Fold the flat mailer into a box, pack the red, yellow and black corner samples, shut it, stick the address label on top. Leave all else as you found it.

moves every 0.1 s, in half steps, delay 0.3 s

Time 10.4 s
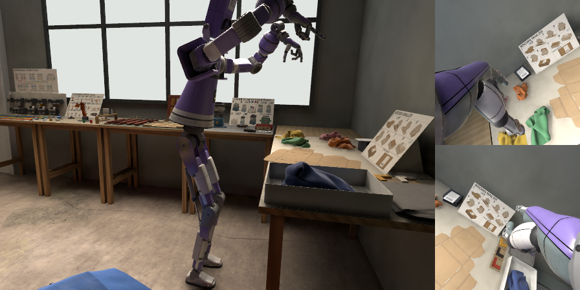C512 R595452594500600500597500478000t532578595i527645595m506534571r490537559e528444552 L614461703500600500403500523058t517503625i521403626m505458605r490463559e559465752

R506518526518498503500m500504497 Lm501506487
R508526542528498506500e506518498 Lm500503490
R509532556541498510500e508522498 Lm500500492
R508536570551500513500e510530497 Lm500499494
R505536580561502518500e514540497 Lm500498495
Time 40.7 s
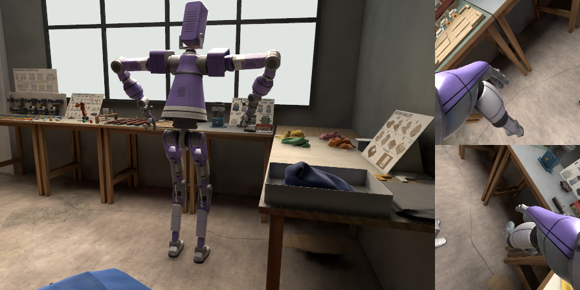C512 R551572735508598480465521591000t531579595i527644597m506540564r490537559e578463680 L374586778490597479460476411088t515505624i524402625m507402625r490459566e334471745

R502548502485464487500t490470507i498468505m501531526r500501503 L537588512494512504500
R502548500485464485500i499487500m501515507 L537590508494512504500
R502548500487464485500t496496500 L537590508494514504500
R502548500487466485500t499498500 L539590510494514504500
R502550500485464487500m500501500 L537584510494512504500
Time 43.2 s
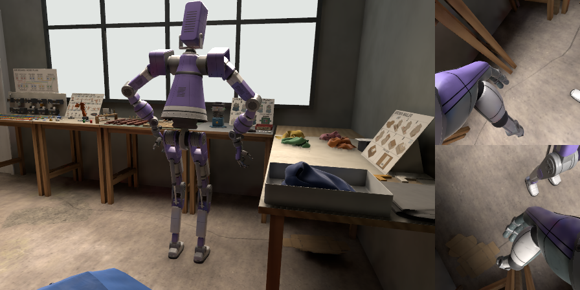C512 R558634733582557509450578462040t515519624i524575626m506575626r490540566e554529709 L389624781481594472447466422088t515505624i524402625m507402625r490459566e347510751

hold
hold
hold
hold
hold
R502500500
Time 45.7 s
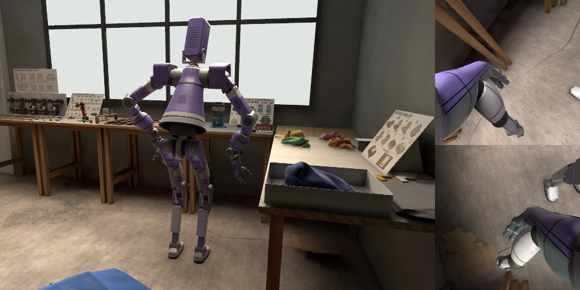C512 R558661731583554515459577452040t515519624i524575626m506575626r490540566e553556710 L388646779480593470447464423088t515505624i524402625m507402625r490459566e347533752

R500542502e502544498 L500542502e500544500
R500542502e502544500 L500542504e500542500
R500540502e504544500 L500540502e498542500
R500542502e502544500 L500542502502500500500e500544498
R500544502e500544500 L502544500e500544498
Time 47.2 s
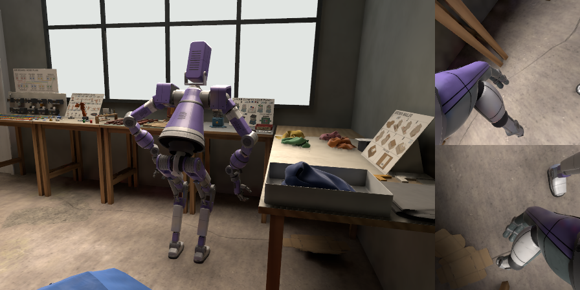C512 R558694732583554516459578452040t515519624i524575626m506575626r490540566e553590710 L389679780480594471447465423088t515505624i524402625m507402625r490459566e347566752

R500544500e498544500 L500544502e502544500
R498542500e500542502 L500542500e500542500
R498544500e500544502 L500544500e500542500
R500544500e500544502 L500544500e502544500
R500542500e502542500 L500542502e500542500
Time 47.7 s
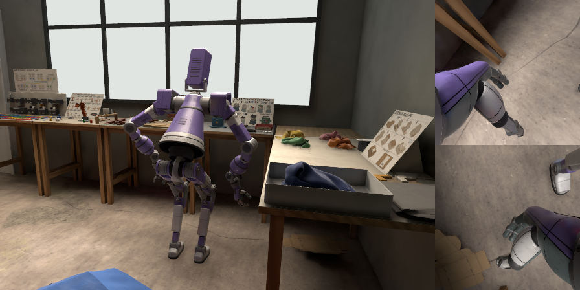C512 R558705732583554516459578452040t515519624i524575626m506575626r490540566e553601710 L388690780480594471447465423088t515505624i524402625m507402625r490459566e347577752

R500540502e504542500 L500542500e500542500
R500544500e502546502 L500546500e500544500
R500544500e502546502 L500546500e500544500
R500544500e502544502 L500542502e500542500
R502542500e502544500 L500542502e500542500
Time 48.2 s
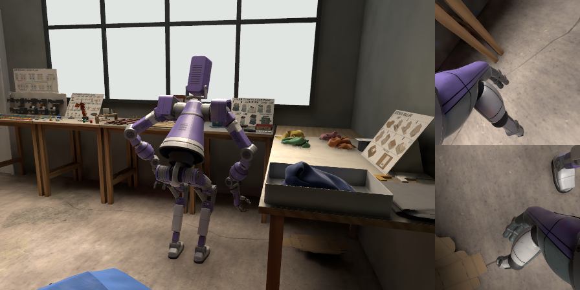C512 R558716732583554516459578452040t515519624i524575626m506575626r490540566e554612710 L388701780480594471447465423088t515505624i524402625m507402625r490459566e347588752

R502542500e504544500 L502542500e500542500
R500542500e504544500 L500542500e498542502
R500542500e504544502 L500542500e498540502
R500542502e504546502 L500542502e500542500
R502538502502500498500e506542500 L500538502502500500500e498538498
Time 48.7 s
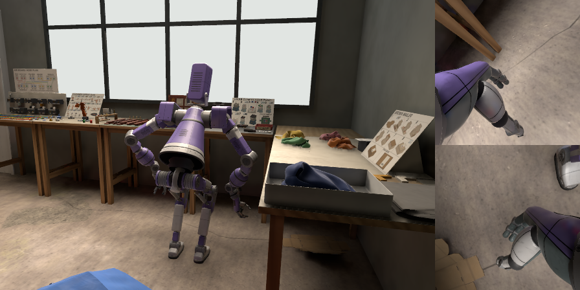C512 R558727733583554516459578452040t515519624i524575626m506575626r490540566e555623711 L389712781480594471447465423088t515505624i524402625m507402625r490459566e347599752

R500534502e510540497 L500532500e496534500
R498526500e510534495 L500526500e496528500
R500518502e506522496 L500518502e498520498
R502512502e502512498 L500512502e500514496
Re498506498
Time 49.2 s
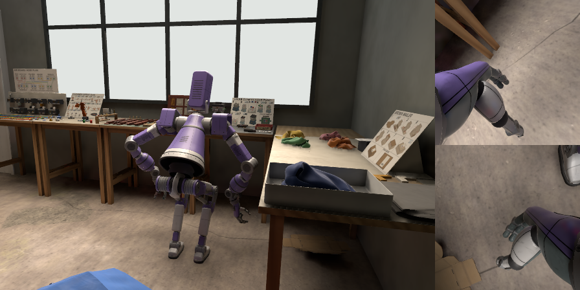C512 R558737733583553516459578453040t515519624i524575626m506575626r490540566e556633710 L389721781480594472447466422088t515505624i524402625m507402625r490459566e346608752

hold
hold
hold
hold
R500506500 L500506498
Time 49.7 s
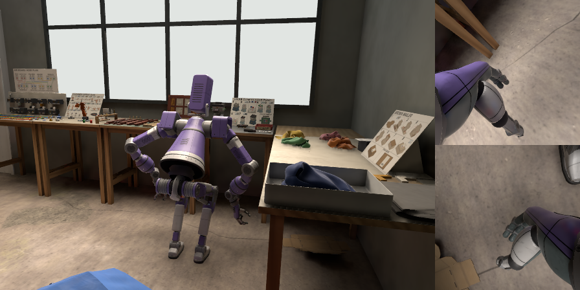C512 R558739733583553516459578453040t515519624i524575626m506575626r490540566e556635710 L389723781480594472447466422088t515505624i524402625m507402625r490459566e347610752

R500516498e498516496 L500518498e502518492
R500532498e500532492 L500532498e503534490
R498546496e498546494 L500548498e503548490
R500556500e492552498 L500556500e508556492
R500554500e492550500 L500554500e508554492
R500544500e498544498 L498544502e504544496
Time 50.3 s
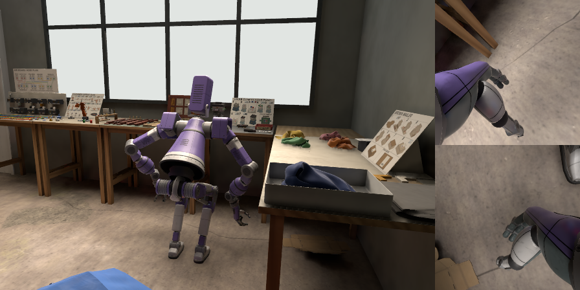C512 R558743733583553516459578453040t515519624i524575626m506575626r490540566e556641709 L389728781480594472447465422088t515505624i524402625m507402625r490459566e347616750

R500540502e500542500 L500542502e504542496
R500542502e500540500 L500542502e506542496
R500542502e498540500 L500542500e506542494
R500542502e496538498 L500540502e506540494
R500538502e496536498 L500538502e506538492
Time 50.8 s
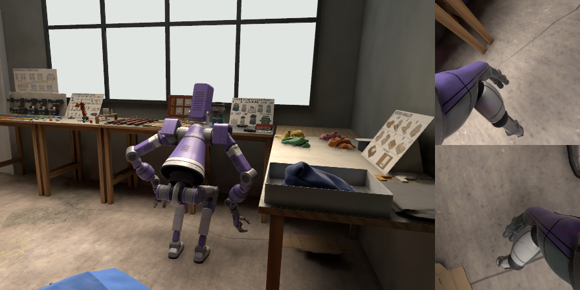C512 R558756733583553516459578453040t515519624i524575626m506575626r490540566e555653709 L389741781480594472447466422088t515505624i524402625m507402625r490459566e349629749

R500530500e496528496 L500530500e505532490
Re498512494 L500514500e504516492
Le502504492
R500502500
hold
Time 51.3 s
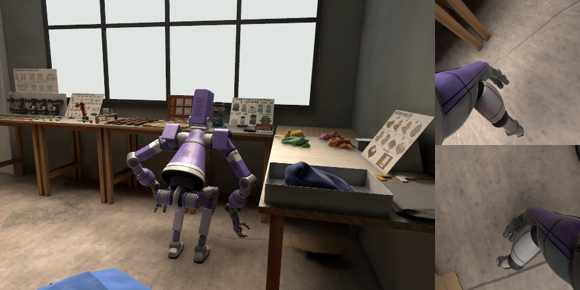C512 R558765733583553516459578453040t515519624i524575626m506575626r490540566e554661709 L389750781480594472447466422088t515505624i524402625m507402625r490459566e350637747

hold
R525508483500496502500
R550516463500492504500
R565520450500492504500
R563520452500492504500
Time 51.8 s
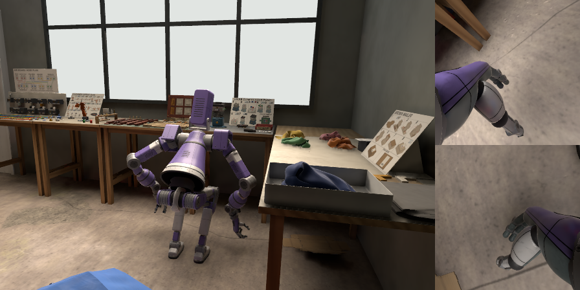C512 R558765733583553516459578453040t515519624i524575626m506575626r490540566e554660708 L389750781480594472447466422088t515505624i524402625m507402625r490459566e350637746

R563520454500492504500
R561520454498492504500
R563520452498492504500
R561520454500492504500
R561520454500492504500
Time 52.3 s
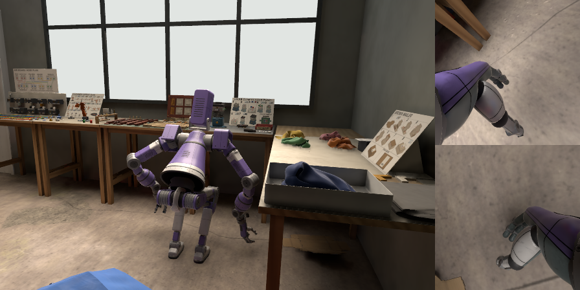C512 R574770722580556522460577450040t515519624i524575626m506575626r490540566e558656706 L389750781480594472447466422088t515505624i524402625m507402625r490459566e350637746

R558518457498492504500
R538512472
hold
hold
hold
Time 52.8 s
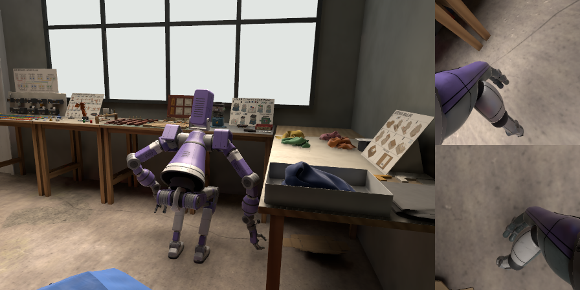C512 R589775710577558527462575447040t515519624i524575626m506575626r490540566e558657706 L389750781480594472447466422088t515505624i524402625m507402625r490459566e350637746

hold
Re491502488
Re481504477
Re472506472
Re470506474
R500500500e468508474
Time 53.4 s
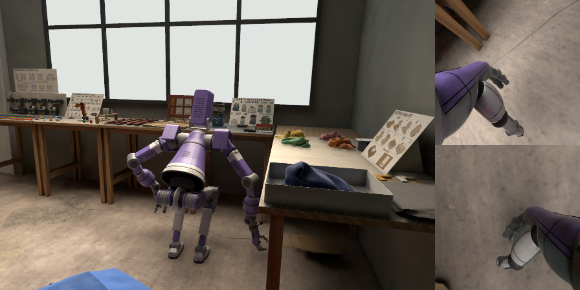C512 R590776710576559527462575446040t515519624i524575626m506575626r490540566e556657704 L389750781480594472447466422088t515505624i524402625m507402625r490459566e350637746

Re467510476
Re465510478
Re461510480
R500500500502498500500e461514484
Re459512486
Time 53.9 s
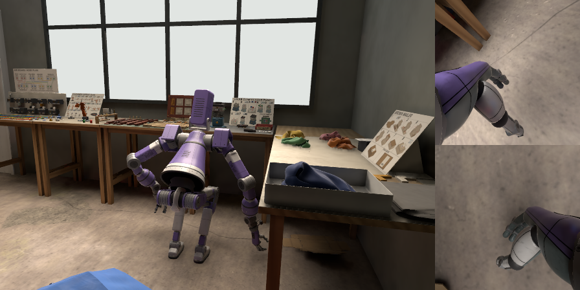C512 R590776710576559527461575446040t515519624i524575626m506575626r490540566e548659698 L389750781480594472447466422088t515505624i524402625m507402625r490459566e350637746

Re457514490
Re460516494
hold
hold
hold
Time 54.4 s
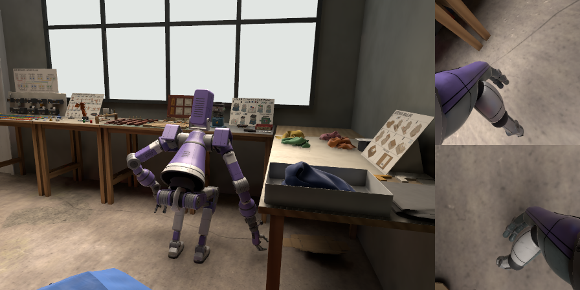C512 R590776710576559528462575447040t515519624i524575626m506575626r490540566e538662695 L389750781480594472447466422088t515505624i524402625m507402625r490459566e350637746

hold
B500499500
B500495500
B499489500
B498483500
B498478500
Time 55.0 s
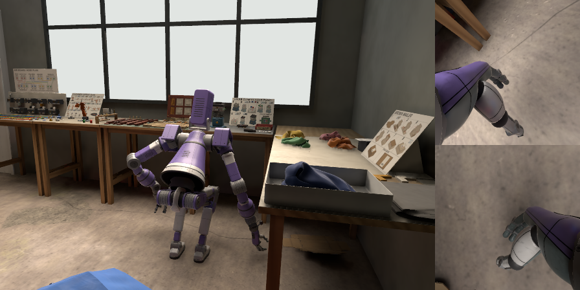C512 R590775710576558528462575447040t515519624i524575626m506575626r490540566e538663695 L389750781480594472447466422088t515505624i524402625m507402625r490459566e351637746

B498474500
B498470500
B497467500
B497464500
B497462500
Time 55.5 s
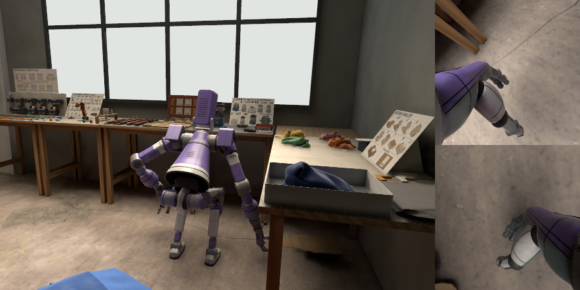C512 R600776706576558528462575447040t515519624i524575626m506575626r490540566e549663691 L399750778480594472447466422088t515505624i524402625m507402625r490459566e362637743

B497461500
B497461500
B497462500
B497464500
B497467500
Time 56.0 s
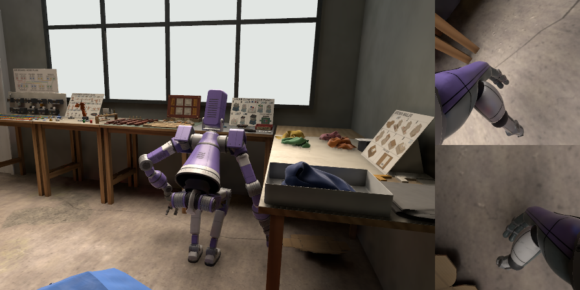C512 R618775700576558528462575447040t515519624i524575626m506575626r490540566e567663685 L417750772480594472447466422088t515505624i524402625m507402625r490459566e380637736

B498471500
B498475500
B499480500
B499485500
B499490500
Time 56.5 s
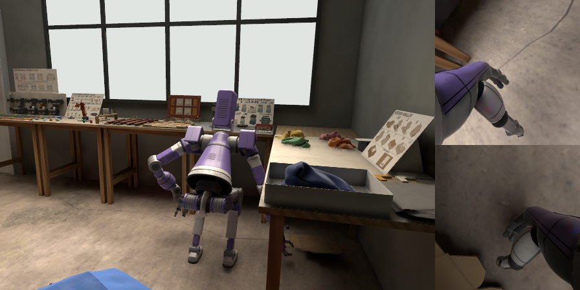C512 R634776695576559528462575447040t515519624i524575626m506575626r490540566e582663679 L433750766480594472447466422088t515505624i524402625m507402625r490459566e396637731

hold
hold
hold
hold
hold
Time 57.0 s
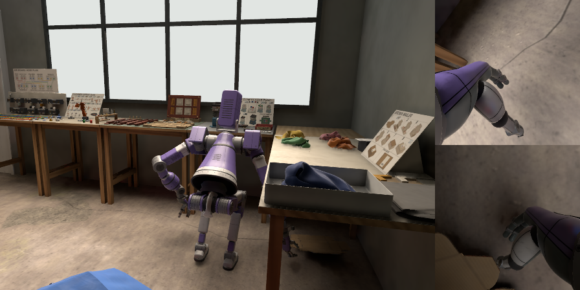C512 R640776693576559528462575447040t515519624i524575626m506575626r490540566e587663678 L438750764480594472447466422088t515505624i524402625m507402625r490459566e400637729

R514506507498500498500t500503500i500496500m500496500
R531510516498500496500t500504499i500497499m500497499
R541512522498500496500t501518496i499491498m500491497r500501498
R537512520498500496500t500503500i500498500m500498500r500501500
R531510516t501509498i500495499m500495499r500500499
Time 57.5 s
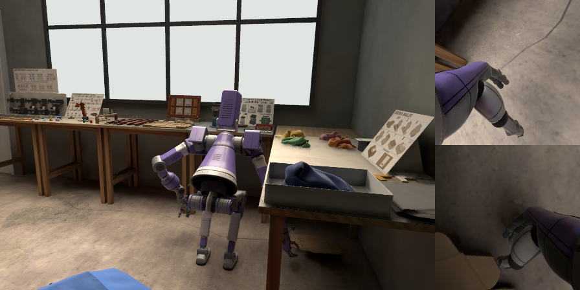C512 R642777694577558528463576446035t515521624i524572625m506572625r490540566e588664681 L438750764480594472447466422088t515505624i524402625m507402625r490459566e400637729

R525508515t499494502i501502501m500502501r500500501
R525506513
R525508513
R525508513
R521506513
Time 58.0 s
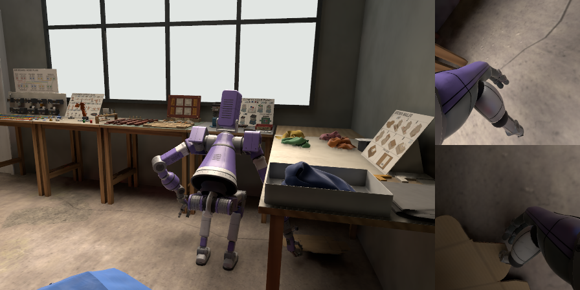C512 R650779699578557527464576445027t515527624i524569625m506569625r490541566e591667692 L438750764480594472447466422088t515505624i524402625m507402625r490459566e400637729

R512502507
R504500502
hold
hold
hold
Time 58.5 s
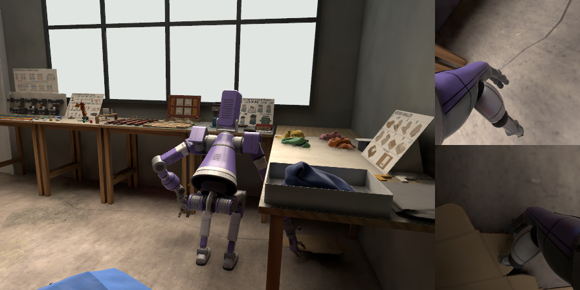C512 R655780701578557527464576445030t515525624i524569625m506569625r490541566e594669700 L438750764480594472447466422088t515505624i524402625m507402625r490459566e400637729

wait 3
R500500502
hold
hold
Rt500506500i500495500m500496500
hold
Rt500506500i500495500m500496500
Rt500504500i500495500m500496500
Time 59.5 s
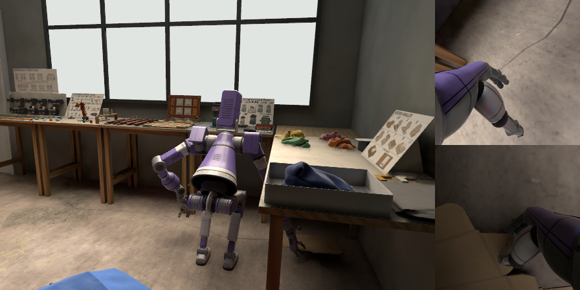C512 R655780701578557527464576445027t515526625i524568625m506569625r490541566e594669700 L438750764480594472447466422088t515505624i524402625m507402625r490459566e400637729

Rt500504500i500495500m500496500
Rt500504500i500494500m500496500
Rt500505500i500494500m500496500
Rt500505500i500494500m500496500
Rt500505500i500494500m500496500
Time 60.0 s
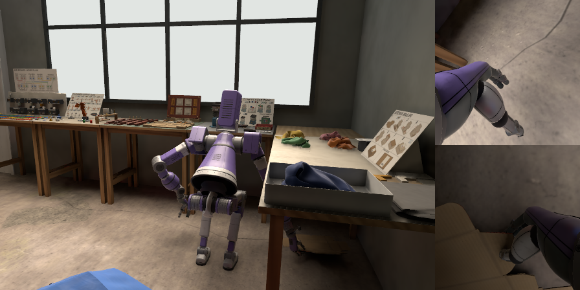C512 R655780701578557527464576445012t515534625i524560626m506562625r490541566e594669700 L438750764480594472447466422088t515505624i524402625m507402625r490459566e400637729

Rt500505500i500495500m500496501
Rt500500499i499499499m500495500
Rm500495500
Rt501512497i498493498m500497498
Rt503528489i497486495m499491494r500500497
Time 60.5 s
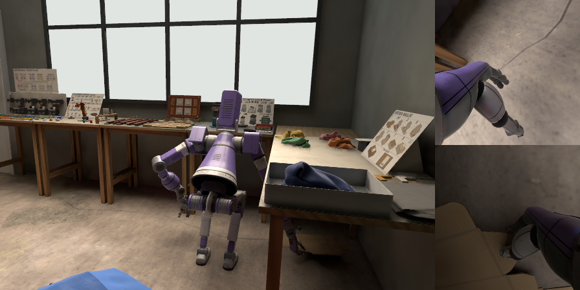C512 R655780701578556527464576445003t515537625i525554626m506555626r490541566e594668700 L438750764480594472447466422088t515505624i524402625m507402625r490459566e400637729

Rt505541478i495479490m498484489
Rt506544474i493476488m498482489r500500497
R498502498r500500497
hold
Rr500500497
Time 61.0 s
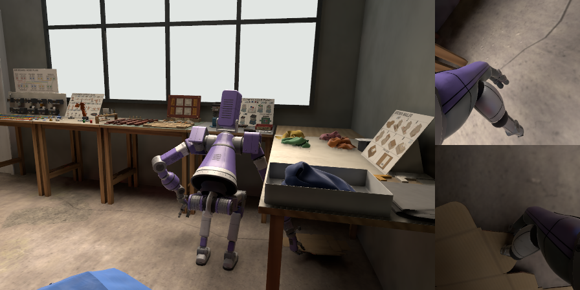C512 R655780701578556528464576445000t515540624i524553626m507552624r490541563e594669700 L438750764480594472447466422088t515505624i524402625m507402625r490459566e400637729

Rm498483489r500500497
hold
Rr500501497
hold
hold
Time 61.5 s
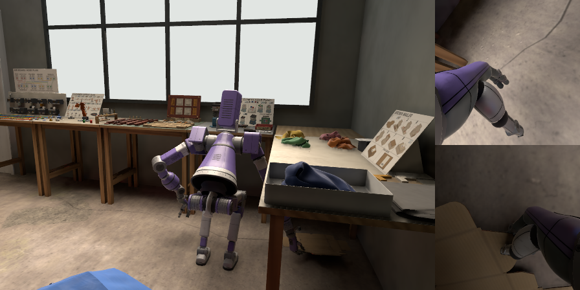C512 R655780701578556528464576446000t515540625i525552626m506552624r490541558e594669700 L438750764480594472447466422088t515505624i524402625m507402625r490459566e400637729

Rr500501499 B500501500
B500503500
B499505500
B498508500
B498511500
B498514500
B497516500
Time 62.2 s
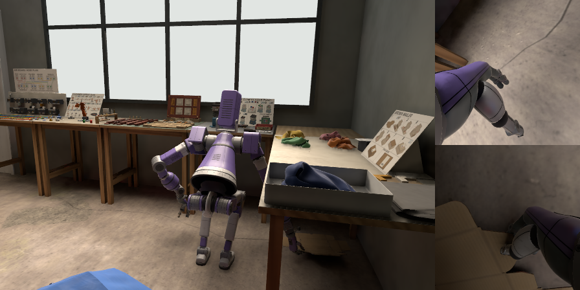C512 R653780701578556527464576446000t516540625i525552626m506552624r490543556e592669700 L437750764480594472447466422088t515505624i524402625m507402625r490459566e398637730

B496518500
B496521501
B496523501
B496526500
B495528500
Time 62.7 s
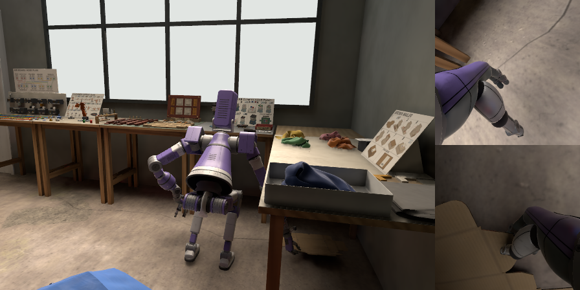C512 R645780701578556527464576446000t516540625i525552626m506552624r490543556e583669701 L429750765480594472447466422088t515505624i524402625m507402625r490459566e389637730

B494530500
B494532501
B494533501
Rt504542474m499484490r500501500 B494536501
B493537500
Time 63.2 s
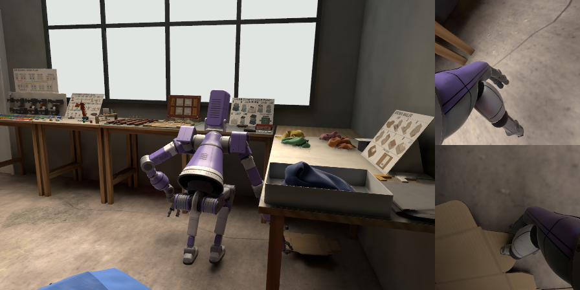C512 R631780703578556527464576446000t516540625i525552626m506552624r490543556e568669702 L414750766480594472447466422088t515505624i524402625m507402625r490459566e374637731

B493538500
B493539500
B493540501
B492541501
B492542501
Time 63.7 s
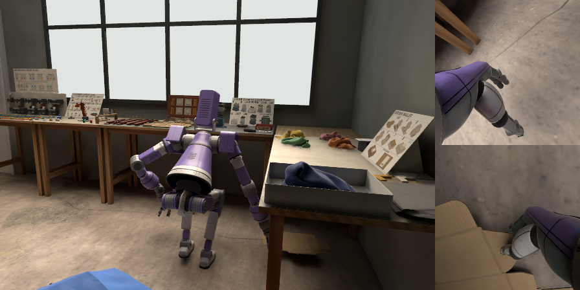C512 R612780704578556528465576446000t515540624i525553626m505552624r490544556e549669704 L395750767481594472447466422088t515505624i524402625m507402625r490459566e355637732

B492542500
B492543500
B492543500
B492543501
B493542501
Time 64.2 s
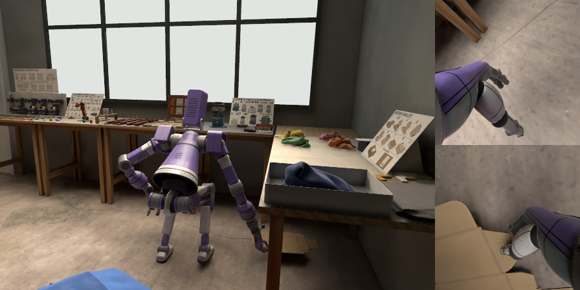C512 R590780706578556528465576446000t515540624i525553626m505552624r490544556e527669705 L374750768481594472448466422088t515505624i524402625m507402625r490459566e333637733

B493542501
B493541500
B492540500
B492539500
B493537501
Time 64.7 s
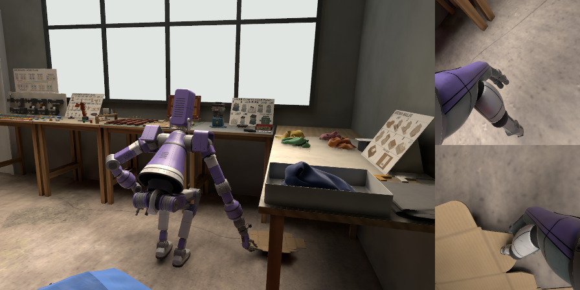C512 R568780708578556528465576445000t515540624i525553626m505552624r490544556e505669707 L351750770481594472448466422088t515505624i524402625m507402625r490459566e311637735

B494536501
Rt503542475i492476487 B494535500
B494533500
B494532500
B494529501
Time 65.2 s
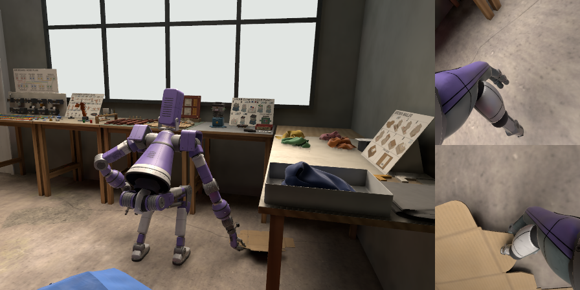C512 R548780709578556528465576445000t515540624i525553626m505552624r490544556e486669708 L331750771481594472448466422088t515505624i524402625m507402625r490459566e291637736

B495528500
B496525500
B496522500
B496520501
B496518501
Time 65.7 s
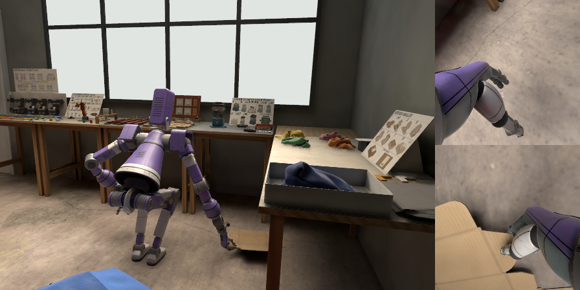C512 R533780710578556528465576445000t515540624i525552626m505552624r490544556e471669709 L316750771481594472448466422088t515505624i524402625m507402625r490459566e276637737

B497516500
B498513500
B498510500
B499507500
B499504500
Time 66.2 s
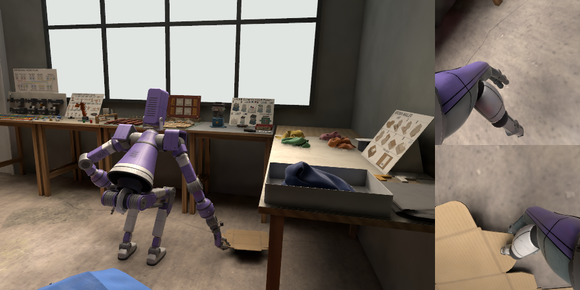C512 R523780711578556528465576445000t515540624i525552626m505552624r490544556e461669710 L306750772481594472448466422088t515505624i524402625m507402625r490459566e267637737

hold
hold
hold
R498480502
R494458504
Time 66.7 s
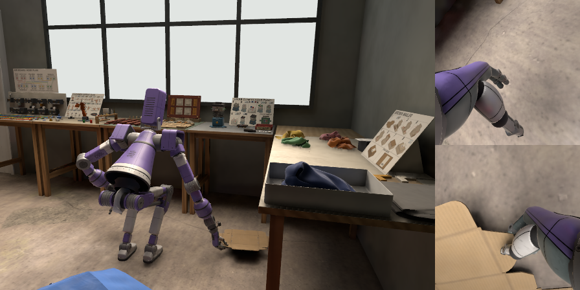C512 R520780711578556528465576445000t515540624i525552626m505552624r490544556e459669710 L303750772481594472448466422088t515505624i524402625m507402625r490459566e265637737

R490446505498500504500
R490446507
R488440509498500506500
R487436511498500506500
R485432515498500508500e525448450
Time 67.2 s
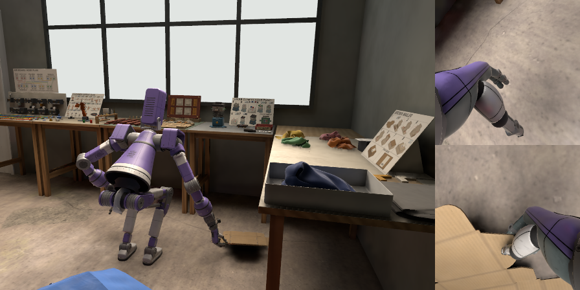C512 R519772712577557528464575445000t513541624i524551625m505553625r490544556e462661693 L303750772481594472448466422088t515505624i524402625m507402625r490459566e265637737

R481426517497498510500m499481488e527446456
R477424521497498512500
R477424523497500512500
R477426523495500512500
R479424525495500514500
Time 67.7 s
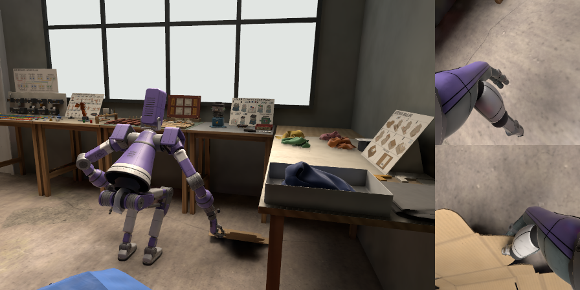C512 R514755715572564526458571443000t513541624i524550625m506554625r490544556e469647681 L303750772481594472448466422088t515505624i524402625m507402625r490459566e265637737

R479424523495500514500i493480489m497481489e534448492
R481424523495500514500
R481422523495500516500
R485424523493500516500
R485424523493500518500t507542475m497481488e530448506
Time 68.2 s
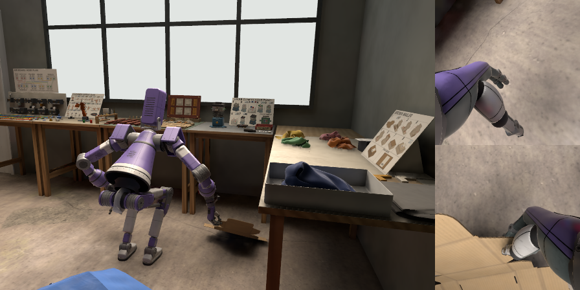C512 R507736721564573523450563440000t513541624i524549625m507554625r490544556e478633677 L303750772481594472448466422088t515505624i524402625m507402625r490459566e265637737

R485420523493500518500e522454503
R487420523493500520500e516460501
R489426523493500518500
R495452514497500512500
R498482506
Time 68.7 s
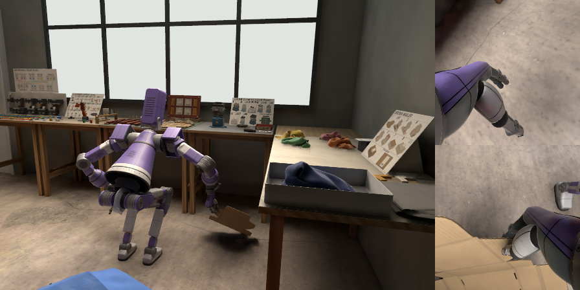C512 R502717726552584519442550436000t512541624i524549625m506554625r490544556e485620678 L303750772481594472448466422088t515505624i524402625m507402625r490459566e265637737

R502498502500502500500
Rt509542475i494481490m498480488
hold
R502498500 L500498500
R502492500e502490500 L500492500e500494498
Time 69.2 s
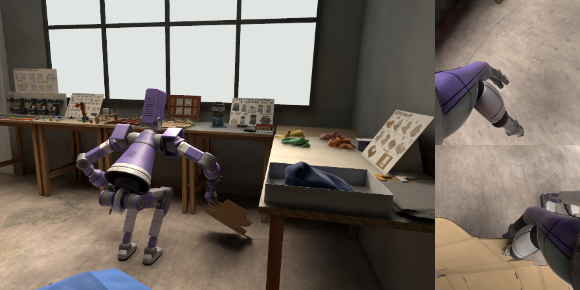C512 R501709729545588516438544435000t512541624i524549625m506554625r490544556e486618679 L303750772481594471448466422088t515505624i524402625m507402625r490459566e265637737

R500484500e504480502 L500484500e500486496
R500476500e504474500 L500476498e498480496
R500470500e504470498 L500470500e498474496
R500464500e504466498 L500464500e496470494
R500456500e502464496 L500458502e496464494
